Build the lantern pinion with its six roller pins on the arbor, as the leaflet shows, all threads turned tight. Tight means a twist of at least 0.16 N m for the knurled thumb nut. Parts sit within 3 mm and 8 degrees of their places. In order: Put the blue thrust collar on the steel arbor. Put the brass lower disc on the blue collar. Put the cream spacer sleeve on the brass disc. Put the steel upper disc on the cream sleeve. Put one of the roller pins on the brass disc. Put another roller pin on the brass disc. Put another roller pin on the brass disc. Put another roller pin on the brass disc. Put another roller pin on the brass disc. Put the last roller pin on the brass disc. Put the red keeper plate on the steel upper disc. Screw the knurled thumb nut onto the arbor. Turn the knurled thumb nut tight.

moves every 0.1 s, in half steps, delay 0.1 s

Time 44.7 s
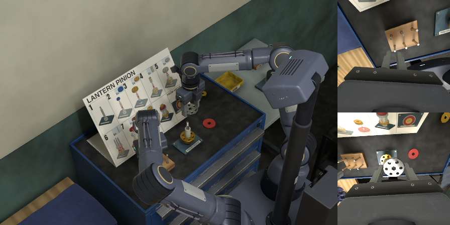C547 R510842573500600501571499571057e589775570 L474859525501600500593499537016e482784449

R492522464500502500500
R499520488
R502508496
hold
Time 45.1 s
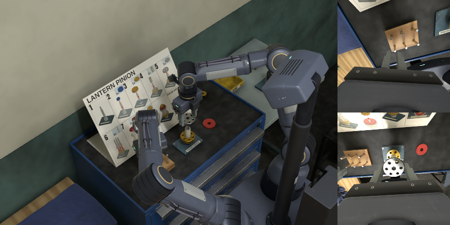C547 R508845566500600501572499570057e586776569 L474859525501600500593499537016e482784449

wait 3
R503498501
R502498503
hold
R503498501
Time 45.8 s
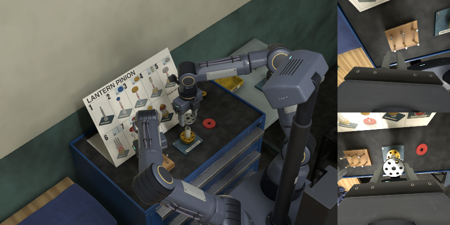C547 R508845566500600501572499570057e586776569 L474859525501600500593499537016e482784448

hold
hold
R501504497
R499510496
R499514496
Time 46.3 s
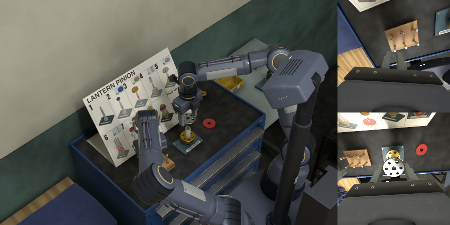C547 R508846566500600501572499570057e586776569 L474859525501600500593499537016e482784448

R502514499
R504520499
R504526499
R502526499
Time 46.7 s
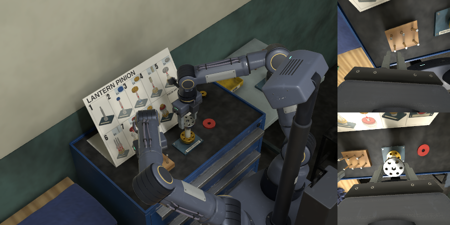C547 R508850566500600501572499570057e585776570 L474859525501600500593499537016e482784449

R502522499
R502520499
R503518498
hold
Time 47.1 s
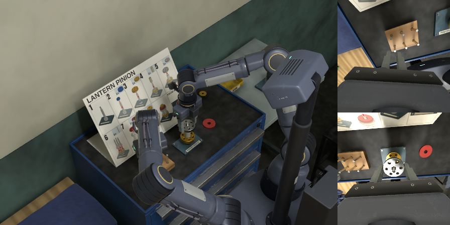C547 R508855566500600501572499570057e584777570 L474859525501600500593499537016e482784449

hold
hold
R503500498498500501512
hold
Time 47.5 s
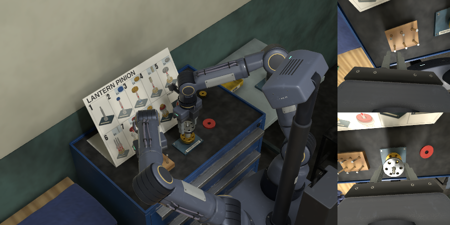C547 R508856566500600501572499570057e583777570 L474859525501600500593499537016e482784448

hold
hold
hold
hold
R503478501
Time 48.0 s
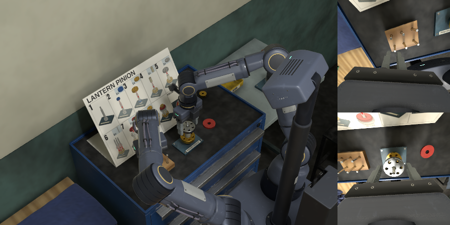C547 R508857566500600500572500570069e584777571 L474859525501600500593499537016e482784448

R504454502500500500496
R513434508
R525430519 L503500501
R550456538 L503510505
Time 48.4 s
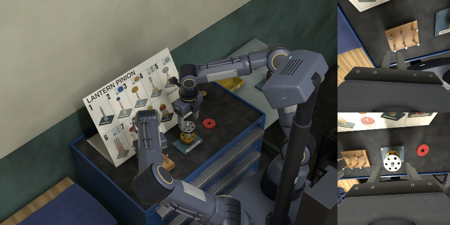C547 R509847567500600500572500570065e586776569 L474859525501600500593499537016e482784449

R571484558 L504520509
R585506570 L504526509
R582508567500502500500 L503524505501500502484
R583508564 L503514501
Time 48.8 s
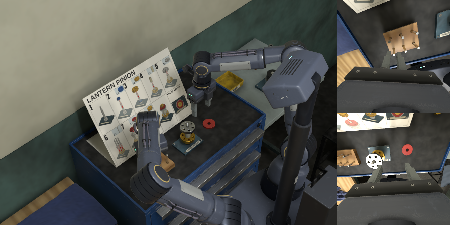C547 R523844579500600500572500570065e598773569 L474863526501600500593499537016e479785450

R584506566 L503504498500500500500
R584508569
R582508567
R581512566
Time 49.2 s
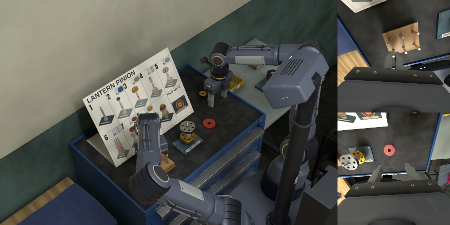C547 R540846593500600500572500569065e611771566 L475864526501600500593500537006e479786451

R573516557
R553526541
R530532523
R513522508
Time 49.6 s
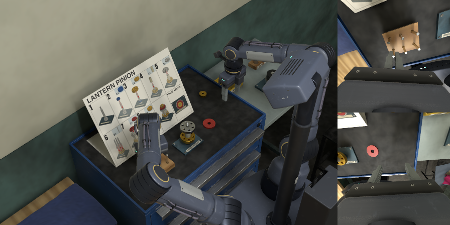C547 R553851604500600500572501569065e617771564 L475864527500600500593500537006e479786451

hold
hold
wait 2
R501498497
R499498496
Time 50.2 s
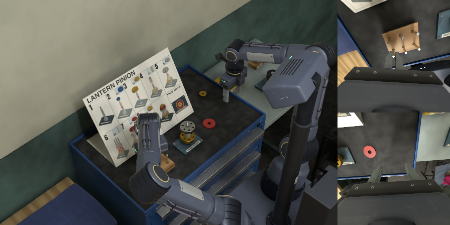C547 R554852604500600500572500569065e617771564 L475864527500600500593500537006e479786451

hold
hold
hold
L502480499
L502460499
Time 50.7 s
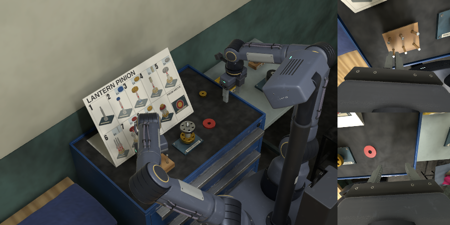C547 R553852604500600500572500569065e617771564 L475864527500600500593500537006e479786451

L502442499500506500500e513490494
L500430500500512500500e513490494
L500416500500516500500e517488496
L505408504500520500500e514488503
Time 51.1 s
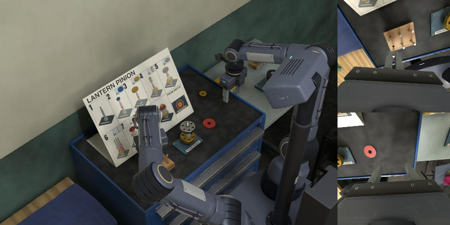C547 R553852604500600500572500569065e617771564 L475854527501600500594499533006e482783449

L523416523500524500500e500496522
L543436545498524501500e484506547
L557464563498522501500e473514567
L564478572500522500500e474516579
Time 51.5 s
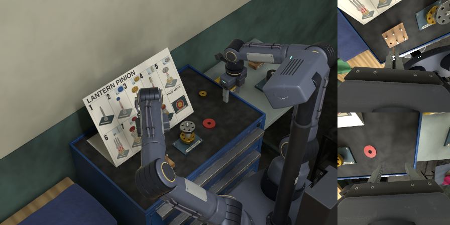C547 R553852604500600500572500569065e617771564 L479837531500600500598500518006e482782453

L566486576502522499500e479518587
L566488576502522499500e489518590
R502498499 L569488576500522500500e497518594
L568486575501520502500e507516595
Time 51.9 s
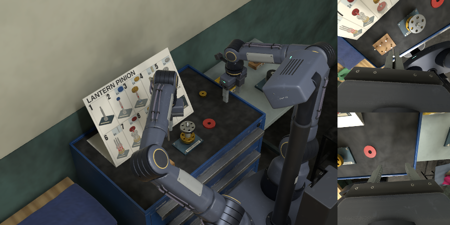C547 R553852604500600500572500569065e617771564 L492834547501600499600499502006e478786471

L568486575501520502500e514516595
L564490572502520499500
L560504566502520499500
L549518554502516499500
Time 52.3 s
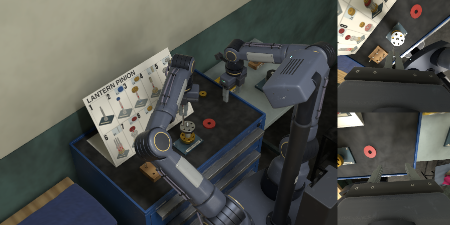C547 R553852604500600500572500569065e617771564 L505831563500600499599500488006e481789490

L529532531
L512536511
L502524499
L499510496
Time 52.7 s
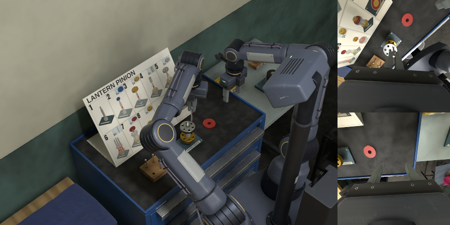C547 R553852604500600500572500569065e617771564 L512837571501600500598499481006e483792499

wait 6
L501498497
hold
hold
L498502497
L498508497
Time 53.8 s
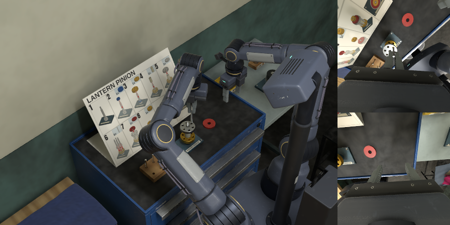C547 R553852604500600500572500569065e617771564 L512838570501600500598499481006e483792499

L498512497
L501510497e493510505
L501506497
hold
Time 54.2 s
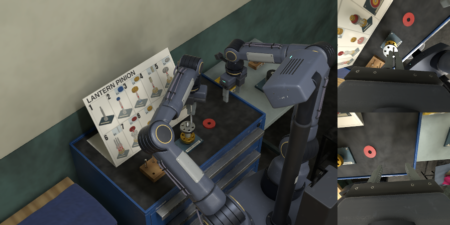C547 R553852604500600500572500569065e617771564 L511840570501600500598499481006e482793498

hold
hold
L501516497
L501536497
L501552497
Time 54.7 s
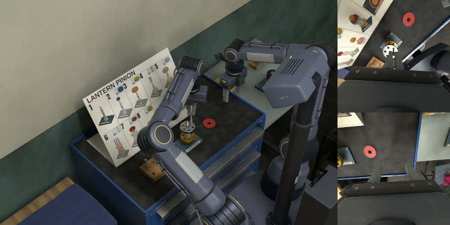C547 R553852604500600500572500569065e617771564 L511842570501600500598499481006e481794498

L503550498
L502540496
L501524497
L501512497
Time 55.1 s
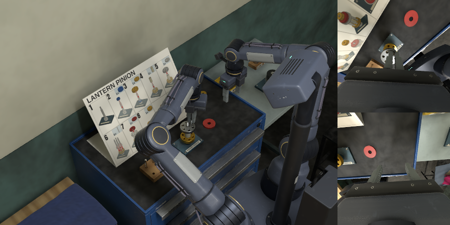C547 R553852604500600500572500569065e617771564 L512852570501600500598499481006e479796499

hold
hold
hold
L501498497501502502510
L501498497501502502509
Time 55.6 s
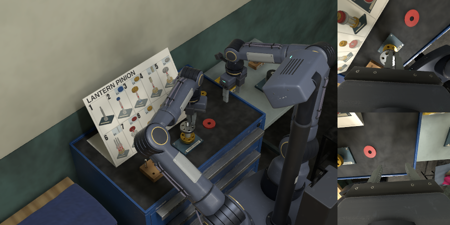C547 R553852604500600500572500569065e617771564 L512854570501600500598499481006e479796499

L502498499500500500500
hold
hold
hold
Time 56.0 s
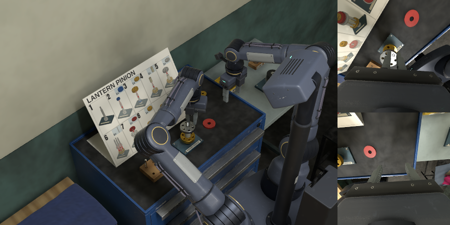C547 R553852604500600500572500569065e617771564 L512854570500600500598500480015e479796499

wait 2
L501476497e501500502
L497456495
L480450482500494500500
L459462465500486500500
